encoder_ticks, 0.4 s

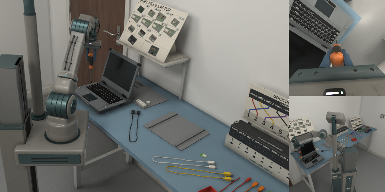R joints -74 41 11 67 -7 75 8, 160 607 211, -1 -3 -100, -98 22 0, 31. Torso joints 490. Base. Camera 261 -1290 1013, 11 87 -48, 99 -9 8
1201,2517,2174,2806,1964,2897,2138,31,490,0,0,2048

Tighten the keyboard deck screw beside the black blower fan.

1221,2516,2214,2814,1934,2893,1969,22,490,0,0,2048
